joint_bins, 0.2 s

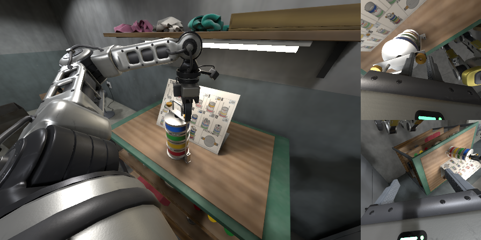R joints 143 89 -86 124 -35 103 -127, 222 -260 1267, 11 52 -85, -13 85 50, 110. L joints 128 73 -110 118 -73 100 9, 353 319 1120, 0 0 -100, -58 -81 0, 29. Torso joints 463. Base. Head 49 35. Camera 98 66 1352, 54 61 -58, 75 -66 0

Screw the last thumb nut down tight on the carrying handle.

128 128 128 128 128 128 128 255 128 128 128 128 128 128 128 68 128 128 128 128 128 128
